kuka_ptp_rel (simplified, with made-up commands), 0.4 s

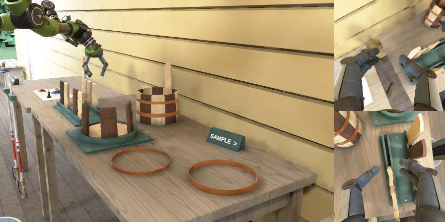R joints -25 29 57 -42 -75 -140, 605 -96 201, -21 -39 -90, -95 32 8, 43, tips 0 -30 145, 12 30 147, -12 30 147. L joints 10 21 85 50 -107 30, 670 176 330, 59 -38 -71, -69 -69 -20, 43, tips 0 31 146, 12 -30 147, -12 -30 147. Torso joints 840. Base. Camera -347 -1507 481, 69 67 -27, 70 -72 0

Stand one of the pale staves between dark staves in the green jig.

R: PTP_REL {A1 -1.37, A2 1.92, A3 -7.18, A4 0.04, A5 6.43, A6 5.67}
R: GRIP(43.8)
L: PTP_REL {A1 0.74, A2 -0.28, A3 0.13, A4 0.30, A5 0.77, A6 -0.13}
L: GRIP(43.6)
